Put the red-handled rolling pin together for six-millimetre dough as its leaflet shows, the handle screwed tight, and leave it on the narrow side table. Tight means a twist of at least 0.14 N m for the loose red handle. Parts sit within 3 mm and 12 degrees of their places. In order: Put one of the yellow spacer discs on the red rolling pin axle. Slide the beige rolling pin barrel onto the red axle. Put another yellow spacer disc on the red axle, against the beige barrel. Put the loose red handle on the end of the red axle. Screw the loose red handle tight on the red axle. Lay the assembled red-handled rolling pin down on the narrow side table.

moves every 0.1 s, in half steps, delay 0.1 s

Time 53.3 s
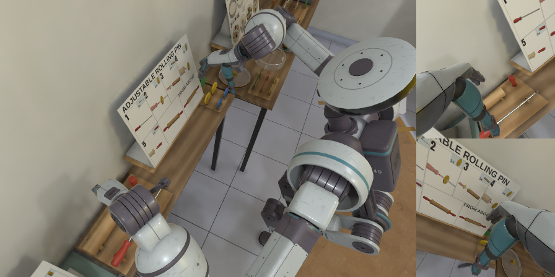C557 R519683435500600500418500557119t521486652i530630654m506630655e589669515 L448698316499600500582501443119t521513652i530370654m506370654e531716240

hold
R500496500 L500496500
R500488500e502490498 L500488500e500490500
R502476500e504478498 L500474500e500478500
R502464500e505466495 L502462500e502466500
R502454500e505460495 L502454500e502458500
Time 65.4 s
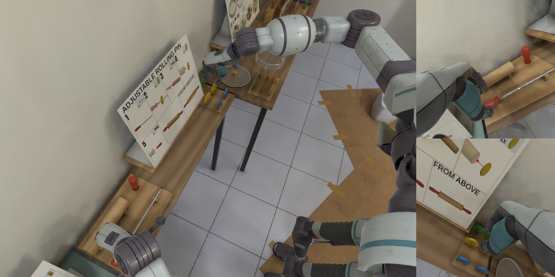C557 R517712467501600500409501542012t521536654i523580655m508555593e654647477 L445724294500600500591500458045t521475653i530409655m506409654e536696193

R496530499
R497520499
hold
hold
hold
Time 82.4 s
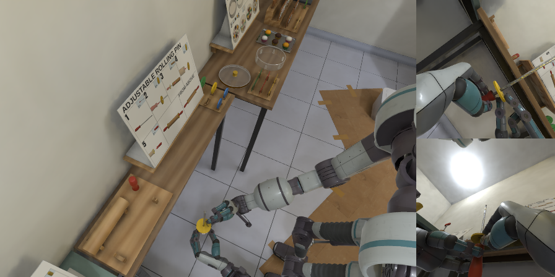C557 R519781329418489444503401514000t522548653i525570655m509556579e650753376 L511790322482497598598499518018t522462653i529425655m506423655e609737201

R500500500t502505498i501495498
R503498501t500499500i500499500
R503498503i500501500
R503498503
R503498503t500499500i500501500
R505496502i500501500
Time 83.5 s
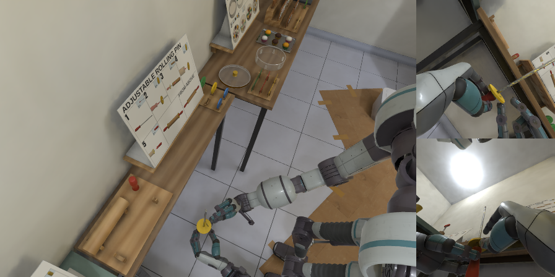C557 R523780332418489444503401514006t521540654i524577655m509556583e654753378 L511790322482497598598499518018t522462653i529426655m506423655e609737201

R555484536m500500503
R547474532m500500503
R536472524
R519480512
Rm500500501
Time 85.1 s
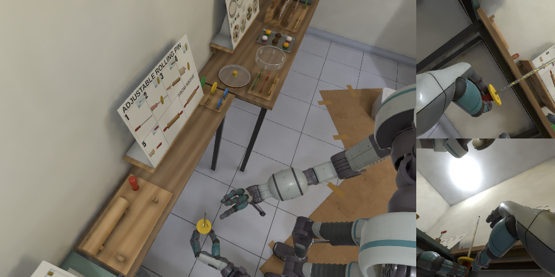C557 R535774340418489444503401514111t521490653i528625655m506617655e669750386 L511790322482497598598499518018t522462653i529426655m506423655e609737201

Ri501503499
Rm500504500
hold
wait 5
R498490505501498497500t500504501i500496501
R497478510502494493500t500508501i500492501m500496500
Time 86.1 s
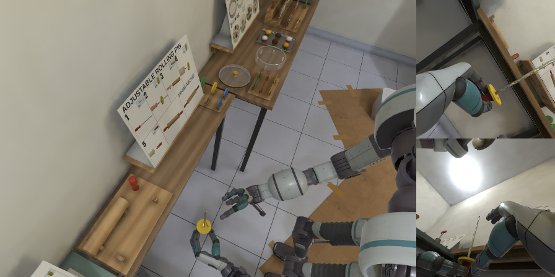C557 R535774340418489444503401515119t522487652i530630653m506630655e669750386 L511790322482497598598499518018t522462653i529426655m506423655e609737201

R493460517502490487500t500511501i500489501m500493500
R490444525504486482500t499511500i500489500m500490500
R486426534507482478500t499510500i500490500m500489500
R486416539510480473500t500510500i500490500m500489500
R486408539514480472500t500506500i500494500m500489500
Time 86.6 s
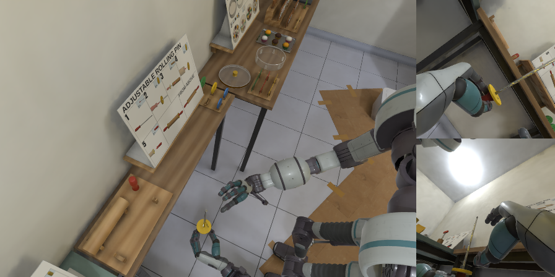C557 R533763344423502436489401511095t521502653i530614654m506619655e674745400 L511790322482497598598499518018t522462653i529426655m506423655e609737201

R486404539515482471500t500506500i500495500m500490500
R484400539515484471500t500505500i500496500m500495500
R482398540517488471500t500499500i500499500m500500499
R480394539520492472500t500503500i500497500m500499500
R478396535522496473500t500501500i500498500
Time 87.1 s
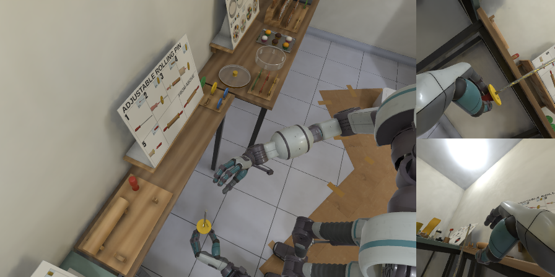C557 R529740354438530427463407494076t521510653i530606654m506607654e673727432 L511790322482497598598499518018t522462653i529426655m506423655e609737201

R469410521523502475500m500499500
R459424510521508476500m500499500
R452440496518512479500m500498500
R447452489517514481500
R445462481517516481500
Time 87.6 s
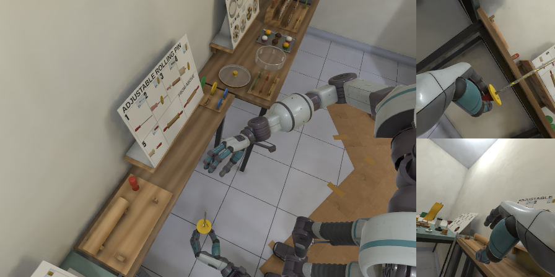C557 R520720359446556437442421480074t521511653i530604654m506605654e660703457 L511790322482497598598499518018t522462653i529426655m506423655e609737201

R440462479517520481500
R434462474519524481500
R434464474519528481500
R438464473518530479500e387466493
R440468474516530480500e388476482
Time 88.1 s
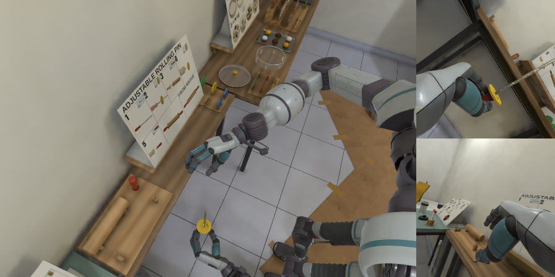C557 R505712354446573457426435481073t521511653i530604654m506604654e635690462 L511790322482497598598499518018t522462653i529426655m506423655e609737201

R443468475515530482500e388484469
R445474477513532483500e389494460
R447470476513532483500
R443478471511532483500
R438486467509530484500
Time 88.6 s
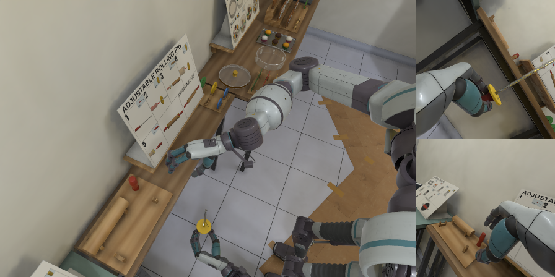C557 R490705350451585480414450497073t521511653i530604655m506604654e607686455 L512790322482497598598499518018t522462653i529426655m506423655e609737201

R430500457507526485500e388502420
R421508449508524487500e390500413
R414518441507522489500e394502403
R410524436505520490500e403504396
R409526434506520492500e410502392
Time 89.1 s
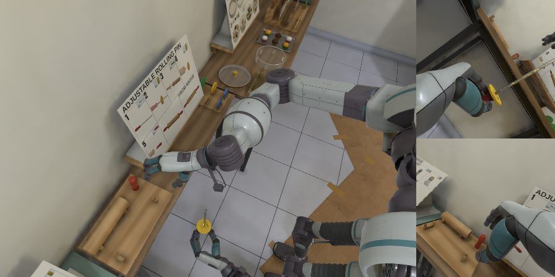C557 R472706340460592495409461514073t521511653i530604654m506604654e580687434 L511790322482497598598499518018t522462653i529426655m506423655e609737201

R409526434506520492500e414498386
R409526434505520490500e421496383
R408526435503520490500e428492379
R408526435504520492500e436486376
R413530437504518492500e437464384
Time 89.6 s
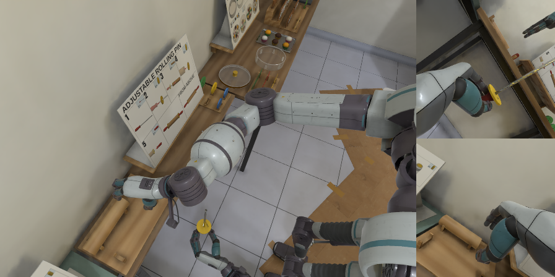C557 R447714322470595506410470531073t521511653i530604655m506604654e556685399 L511790322482497598598499518018t522462653i529426655m506423655e609737201

R422534445502516493500e441442402
R435538459501514496500e452436422
R454540476501508497500e468450445
R469542490500504500500e482470466
R482534498e492490484
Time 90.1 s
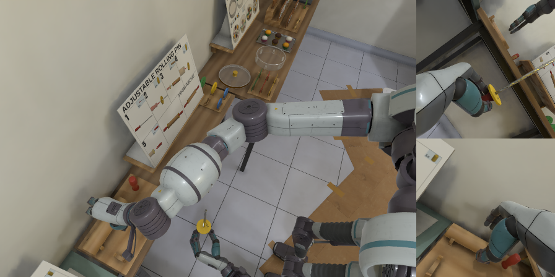C557 R431722312477597511412475540073t521511653i530604655m506604654e546673382 L511790322482497598598499518018t522462653i529426655m506423655e609737201

R492520501
R497510499
hold
hold
hold
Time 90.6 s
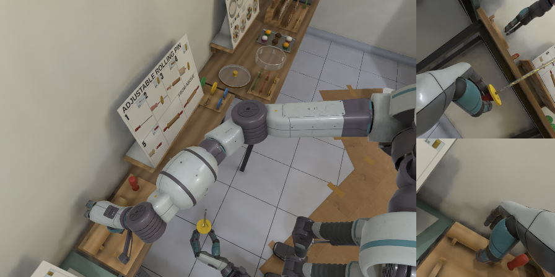C557 R429727312476597511413474541073t521511653i530604655m506604654e545672380 L511790322482497598598499518018t522462653i529426655m506423655e609737201

hold
hold
hold
R501500502
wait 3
R497508503t500502500i500498500m500498500
R495520504t500505500i500495500m500495500
R492534507502500499500i500495500m500495500
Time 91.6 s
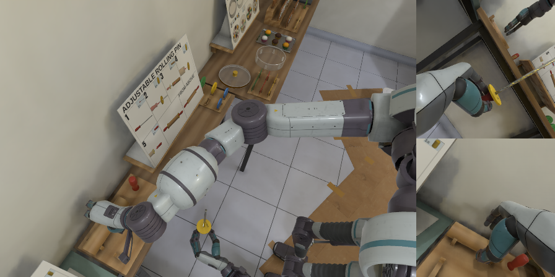C557 R429728313476597510413474541072t521511653i530604654m506604654e545673380 L511790322482497598598499518018t522462653i529426655m506423655e609737201

R490544508t500504500i500495500m500495500
R488550508t500504500i500495500m500495500e504516486
R489550506t500504500i500495500m500495500e504514486
R491538505t500504500i500495500m500495500
R495528504t500504500i500495500m500495500
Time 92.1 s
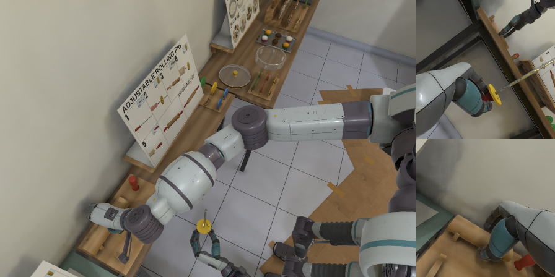C557 R426738314477597511412474541057t522518653i529595655m506596654e546676376 L511790322482497598598499518018t522462653i529426655m506423655e609737201

R496514501t500504500i500495500m500495500
Rt500504500i500495500m500495500
Rt500504500i500501500m500501500
R502500499t499500500i500499500m500499500
Rt500509499i500493499m500496499
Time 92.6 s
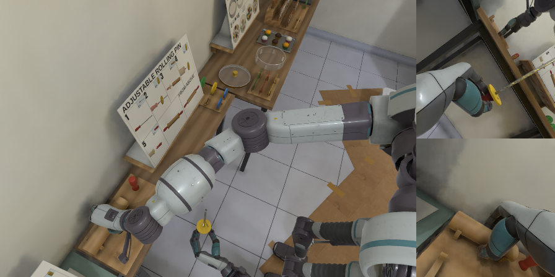C557 R425742315477597511412474541047t522523653i529590655m506590655e546678375 L511790322482497598598499518018t522462653i529426655m506423655e609737201

Rt501518496i500486497m500492498
Rt502526494i500482496m500490497
hold
Rt502525494i500482496m500489497
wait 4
R502490499
R502478499
R502458499
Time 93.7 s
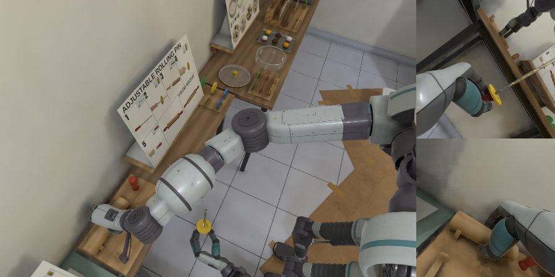C557 R425741315477597511412474541043t522525653i530588655m505589654e546678376 L511790322482498598598499518018t522462653i529426655m506423655e609737201

R503442501
R509434501496498501500e496474531
R518438504491496503500e502480550
R536444507480494505500e516496577
R554450509470492506500e531512595
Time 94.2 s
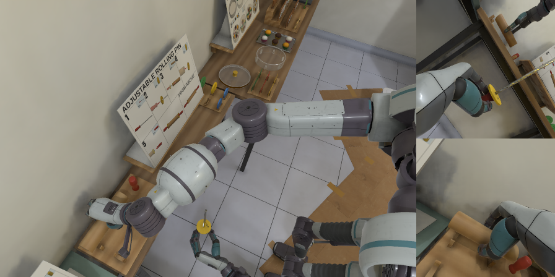C557 R428727315475597507412474540043t522525653i530588655m505589654e546673382 L511790322482497598598499518018t522462653i529426655m506423655e609737201

R563450512467490507500e542522604
R568450512465488510500e550526601
R570454512465488508500e554530595
R569454510463490509500e558530588
R569454510462490507500e562534580
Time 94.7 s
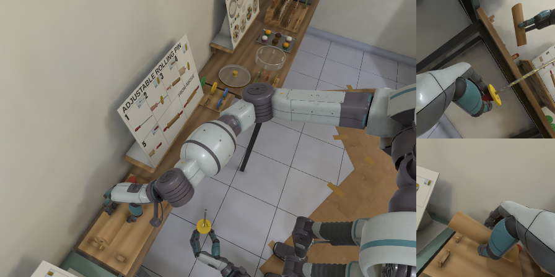C557 R446714316467591473410479539043t521525653i530588655m505589654e559680411 L511790322482498598598499518018t522462653i529426655m506423655e609737201

R571454509462490507500e563536573
R571454509462490507500e568538567
R573454509460492507500e570540562
R573458511460492507500e575542557
R574470512460494507500e579548551
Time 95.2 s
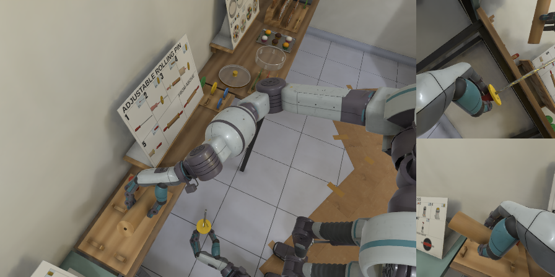C557 R464702317465574443409486538043t521525653i530588654m505589654e577690428 L511790322482498598598499518018t522462653i529426655m506423655e609737201

R575478514460494507500e587554544
R575488516460496507500e593562536
R575492516461498509500e599564529
R577494516461498509500
R577494516463498509500
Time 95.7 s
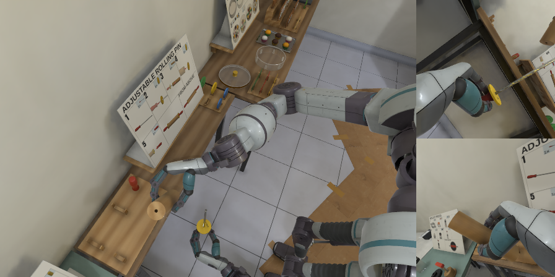C557 R482697320462551423408492539043t521525653i530588654m505589654e595702436 L511790322482498598598499518018t522462653i529426655m506423655e609737201

R577496514463498509500
R577496514461500509500
R577496514461502509500e616572481
R576498512463502511500e617568472
R570500512465502510500e616566462
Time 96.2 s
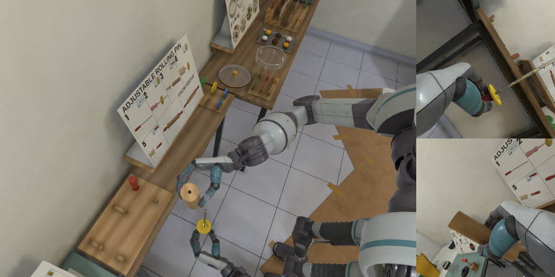C557 R501694323459520411409498541043t521525653i530588654m505589654e623720435 L511790322482498598598499518018t522462653i529426655m506423655e609737201

R556510508471502508500e599556457
R538518506479502507500e576542463
R518522502489500504500
R506520498
R499512498
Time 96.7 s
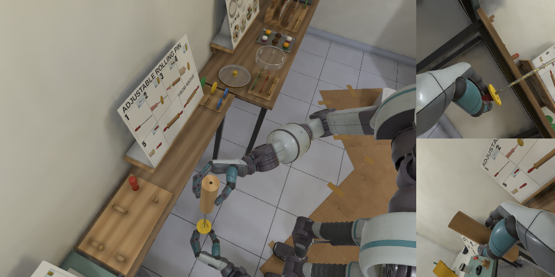C557 R512697324458501409409500542043t521525653i530588654m505589654e646731428 L512790322482498598598499518018t522462653i529426655m506423655e609737201

hold
hold
hold
hold
R501504502
R501510504
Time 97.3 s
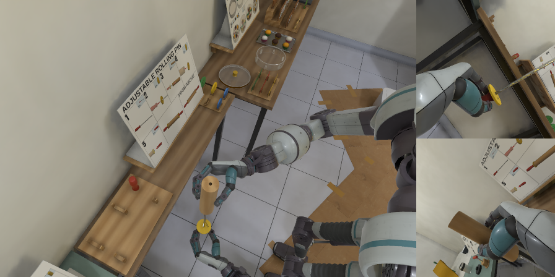C557 R512698324458501409409500542043t521525653i530588654m505589654e646732427 L511790322482497598598499518018t522462653i529426655m506423655e609737201

R504516505 L500498500498500501500
R503516503
R501514502 L500500500499500503500
R500510500 L500500500
hold
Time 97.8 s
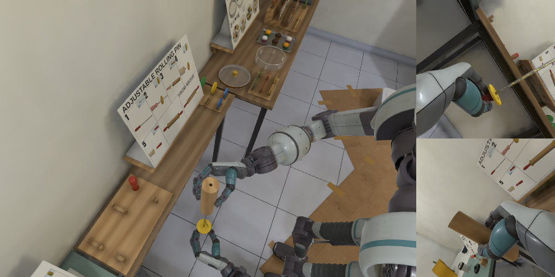C557 R512702325458501409409501542043t521525653i530588654m505589654e649732426 L511790322482498598598501518018t522462653i529426655m506423655e609737201

hold
hold
hold
R500500500
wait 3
R501500502
R501504502
R503508501
R502508499
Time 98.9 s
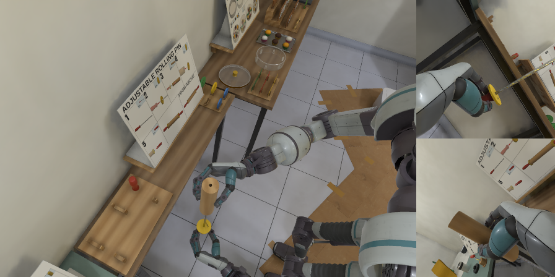C557 R512703325458501409409501542043t521525653i530588654m505589654e649733426 L511790322482498598598501518018t522462653i529426655m506423655e609737201

R502508499
R500508500
R500510500
R500510500
R500508500
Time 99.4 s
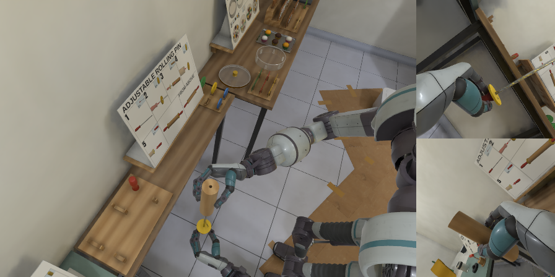C557 R513705325458501409409500542043t521525653i530588654m505589654e650733425 L511790322482498598598501518018t522462653i529426655m506423655e609737201

hold
hold
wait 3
R502508499t504526494i499483496m501491498
R500522500
R500542500
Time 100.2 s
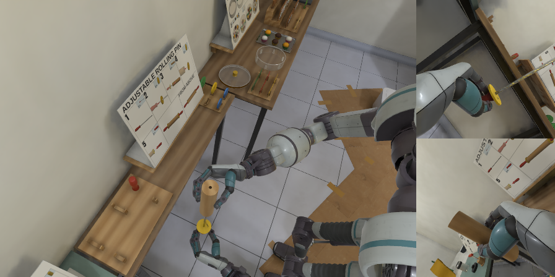C557 R513707325458501409409500542043t521525653i530588654m506589654e651734425 L511790322482498598598501518018t522462653i529426655m506423655e609737201

R500558500
R500570500
R500574500500502500500
R500576500
R502576499
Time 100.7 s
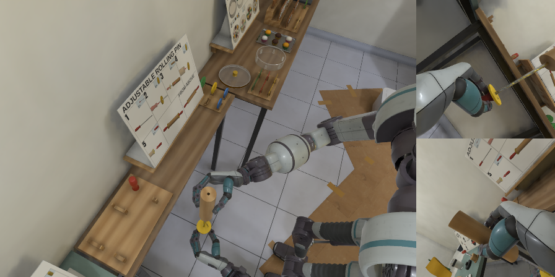C557 R512722325458500409409500542043t522525653i529588654m506589655e657737419 L511790322482498598598501518018t522462653i529425655m506423655e609737201

R500574500
R500576500502500499500
R500576500
R500574500
R500572500
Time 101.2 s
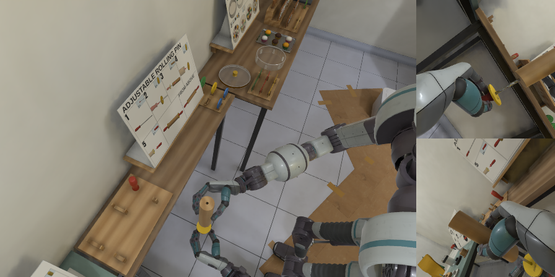C557 R513742325458501409409500542043t522525653i529588654m506589655e661741413 L511790322482498598598500518018t522462653i529425655m506423655e609737201

R500566500
R501550502
R500532500t502526494
R500516500
hold
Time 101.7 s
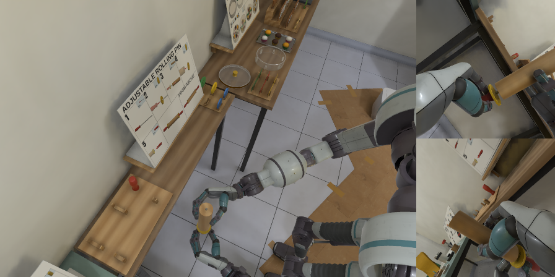C557 R513757325458501409409500543043t522525653i529588654m506589655e662743408 L511790322482498598598500518018t522462653i529425655m506423654e609737201

hold
hold
R500500500
R500504500
R500508500
R500508500
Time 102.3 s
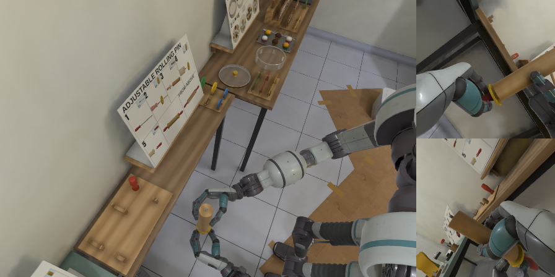C557 R513758325457501410409500543043t521525653i529588654m506589655e662743408 L511790322482498598598501518018t522462653i529425655m506423654e609737201

R500508500
R499508498
R499506498
R500504500499500498500
R500498500500500500500 L500498500
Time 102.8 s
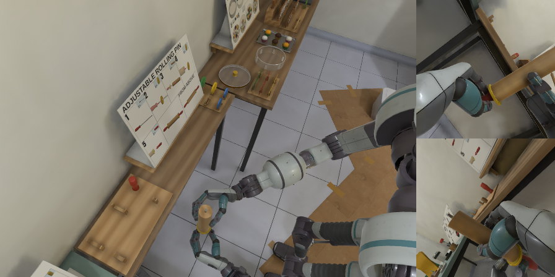C557 R512760325458501409409500542043t522525653i529588654m506589655e661744407 L511790322482498598598500518018t522462653i529425655m506423654e609737201

hold
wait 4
R501500502t501517497i500489498m500494498
R503500503t500504500i500497500m500498500
R504500505t500499500i500501500m500501500
hold
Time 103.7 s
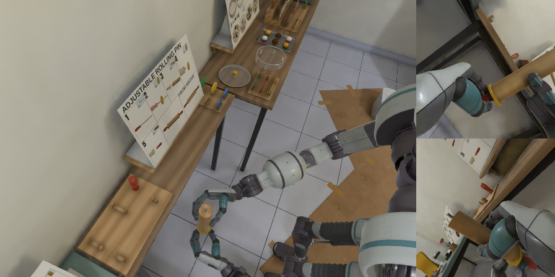C557 R513759325458501409409500542046t521523653i529589655m506589655e662744407 L511790322482498598598500518018t522462653i529426655m506423655e609737201

R501500504t500500499i500501500m500501500
R502500506i500501500m500501500
R503500509t500497500i500504500m500504500
R506498513t500493500i500508499m500508499
R512496523t500490501i500510500m500510500
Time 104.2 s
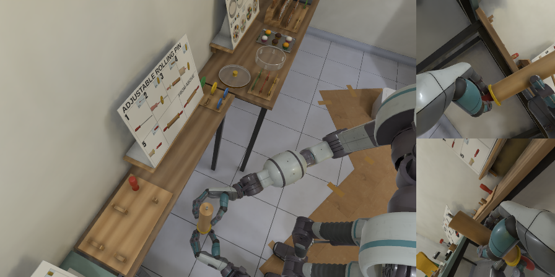C557 R513760327457501410409500543052t521521653i529593655m506593655e662743408 L511790322482498598598501518018t522462653i529426655m506423655e609737201

R518492534t500490500i500511500m500511500
R524488551t500491500i501510500m500510500
R527480560t500495500
R528474562
R527470554
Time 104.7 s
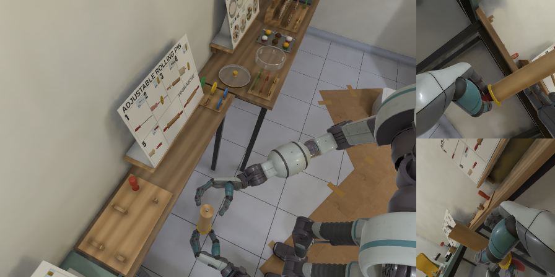C557 R519756339457502410410500543079t521508653i530607654m506607655e668738416 L511790322482498598598501518018t522462653i529426655m506423655e609737201

R520470540
R514476527
R506486513
hold
hold
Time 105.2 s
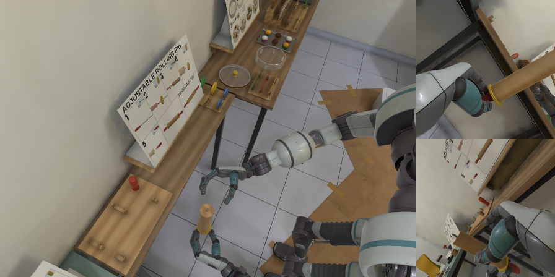C557 R523751347457501410410500543080t521508653i530608654m506608655e673732425 L511790322482498598598501518018t522462653i529426655m506423655e609737201

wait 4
R499498498
hold
hold
hold
Rt500499500i499502501m500499500
Rt500495500i497507501m500485495
Rt500488500i495512500m501459475
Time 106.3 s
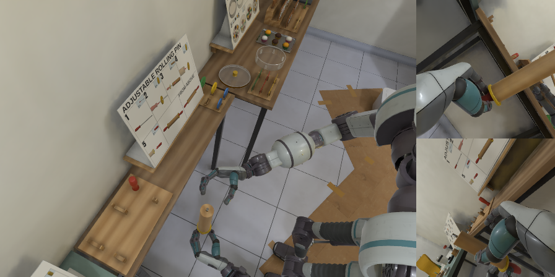C557 R523750346457501410410500543081t521507653i530608655m506608655e672732425 L511790322482498598598501518018t522462653i529426655m506423655e609737201

Rt501485500i494517498m502452454
Rt501486499i495511499m502467452
Rt500490498i496508498
Rm501497488
Rm501499493
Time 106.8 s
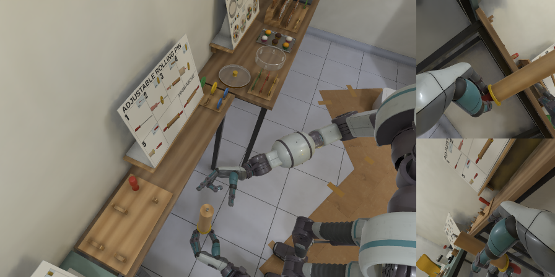C557 R523750346457501410410500543083t522488653i522627654m508555601e672732425 L511790322482498598598501518018t522462653i529426655m506423655e609737201

Ri500502499m500500494
R503496503502500499500t500503501i500496501
R505490509506502498500t500507501i500493501
R510478522513502494500t500510501i500493500
R516466533520504491500t500510500i500494499 L500500500502500499500
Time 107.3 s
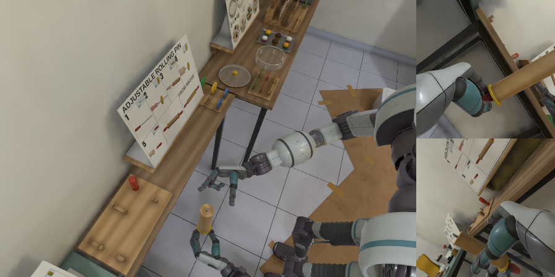C557 R523750347457503410410500543078t522489653i521620656m508554593e673732426 L511790322482498598598501518018t522462653i529426655m506423655e609737201

R522452545525506487500t500510500i500494498
R528446550530506483500t500510500i500493499 L500500500502500499500
R527438554534506482500t500511500i500492500e504404596
R526438557534506482500t500511500i500491500e494394597
R524440557534504482500t500511500i500490500
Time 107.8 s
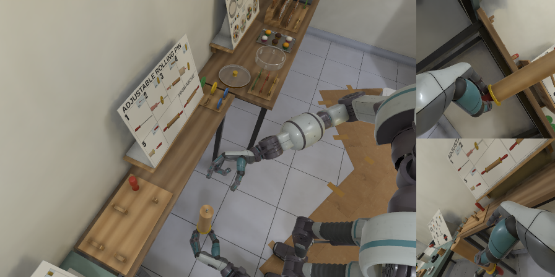C557 R528739359455529416412501548055t522506653i521608654m508554593e677715444 L511790322482497598598500518018t521462653i529426655m506423655e608737201

R524442557534504482500t500511500i500489500
R524444562532502483500t500511500i501489500
R520450571530502481500t500509500i501489500
R514458584530500481500t500509500i501490500
R509466594528500484500t500508500i500496500
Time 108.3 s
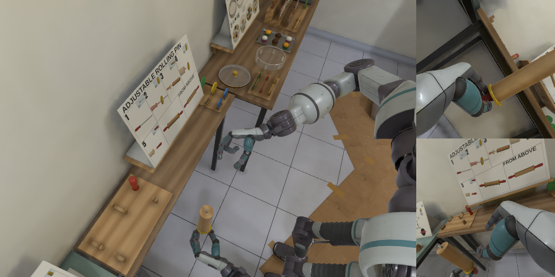C557 R534726376458558430414500552030t522523653i522592655m508554592e675688464 L511791322482497598598500518018t521462653i529426655m506423655e608737201

R506470602524498485500t500502500i500497500
R507474606524498485500t500503500
R505472606524498485500i500496500
R505474606524498485500t500510498i501489498m500500497
R503474605524498485500t500501500i499500500m500500501
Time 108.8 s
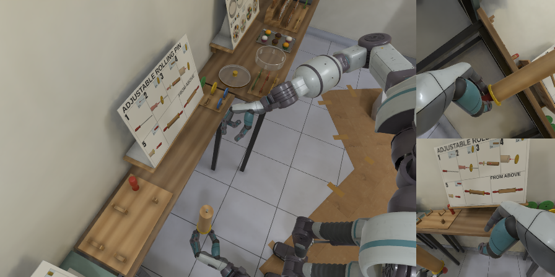C557 R537719403468578446414500551020t522530653i523585655m508554592e679664472 L511791322482497598598500518018t521462653i529426655m506423655e608737201

R503476607524498485500i500503500
R504476604525498487500i499505501e513456506
R505476606525496487500
R505474606524496485500
R504476604524496485500
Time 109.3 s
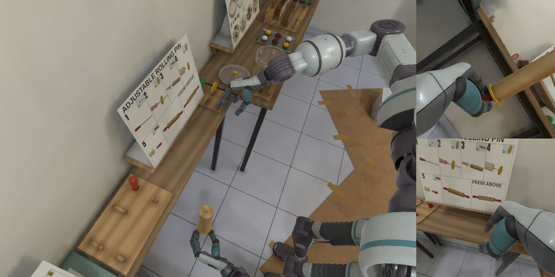C557 R539712434480592465413500549018t521531653i523585655m508554593e683651474 L511791322482497598598500518018t521462653i529426655m506423655e609737201

R500478604525496487500
R497482602525496487500
R489488601523496488500
R474500596521496488500
R456510594520496491500e449520507
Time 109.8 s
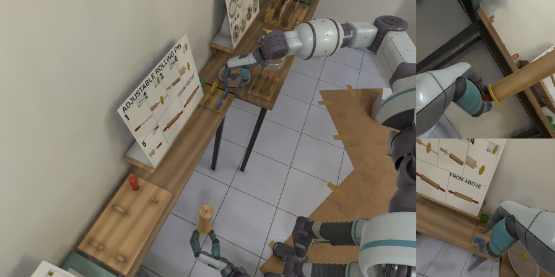C557 R538708461492598484411500545019t521531653i523585655m508554593e679650475 L511791322482497598598500518018t521462653i529426655m506423655e609737201

R442522590518498492500
R439528580515498495500 L500498500
R445536568513498495500
R459540552511498496500
R473542533
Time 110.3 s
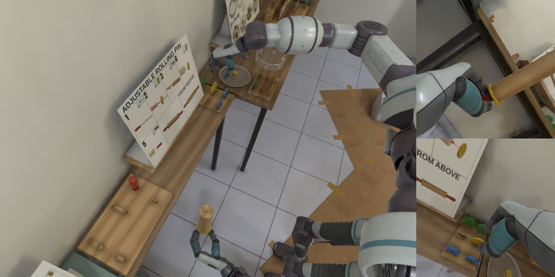C557 R526714481499600496410501543019t521531653i523585655m508554593e665657476 L511791322482497598598500518018t521462653i529426655m506423655e609737201

R485536518506500500500
R496528506
R498516501
R500508500
hold
